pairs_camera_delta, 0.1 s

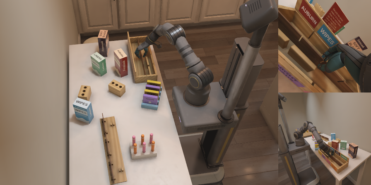R 16 -244 1950, -5 66 75, -98 12 -17, 19, tips 13 23 104, 18 55 105, 3 56 105. Base. Camera 1373, 1 -65 -76

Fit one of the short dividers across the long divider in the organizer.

position x=+0 y=-8 z=-10 grip=+1 thumb thumb_x=+0 thumb_y=-1 thumb_z=+0 index index_x=+0 index_y=+1 index_z=+0 middle middle_x=-1 middle_y=+0 middle_z=+0 | base forward=+0 left=+0 turn_left=+0.0
